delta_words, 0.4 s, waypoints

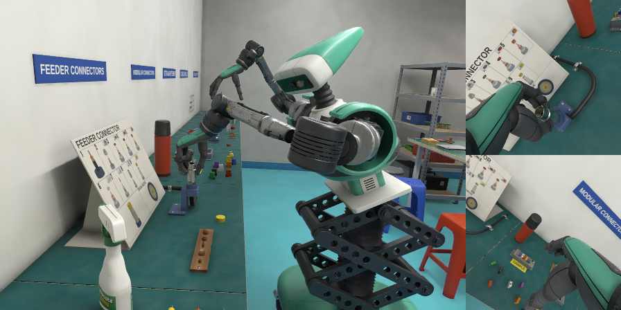R -20 87 1347, 0 100 -1, -100 0 -6, 96, tips 15 -12 123, 21 106 124, 4 106 125, -13 107 122, -28 104 102. L -108 279 925, 0 100 -3, 94 -1 -35, 18, tips 17 -30 124, 24 -64 125, 6 -62 125, -9 -40 64, -21 -40 57. Camera 1075, 1 24 97, 100 -5 0

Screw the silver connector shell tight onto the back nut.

R left 1 tipaway 0 L left 1 down 1 cw 49 tipright 2 close 15t500476491i498512496m500512496r500500496l500500497
